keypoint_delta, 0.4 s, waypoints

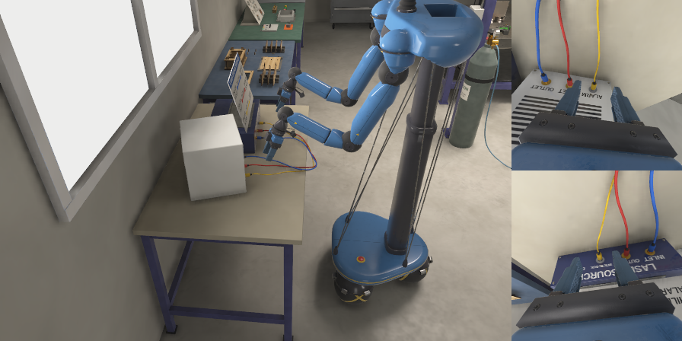R 86 1113 2166, -40 92 3, -8 0 -100, 56. L 10 1113 1679, -39 92 -8, 19 0 -98, 56. Base. Camera 1269, -2 58 81, 100 4 0

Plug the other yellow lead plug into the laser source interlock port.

done
